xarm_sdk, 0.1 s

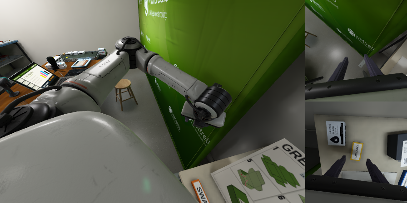R 598 -311 913, -3 0 -100, -57 -82 1, 77. L 471 147 967, 44 18 -88, 37 -93 0, 60. Base. Head 48 42. Camera 126 62 1362, 50 55 -67, 74 -67 0
right.set_servo_cartesian([598.2, -311.5, 912.6, 179.3, 1.4, -34.8])
right.set_gripper_position(509)
left.set_servo_cartesian([470.9, 147.2, 967.0, -180.0, -28.3, 21.7])
left.set_gripper_position(397)
base.move(0.0, 0.0, 0.0)
head.move(48.1, 42.0)

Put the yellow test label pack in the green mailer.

right.set_servo_cartesian([604.8, -319.4, 893.3, 179.9, -0.3, -36.1])
left.set_servo_cartesian([470.9, 147.1, 967.0, -180.0, -28.3, 21.7])
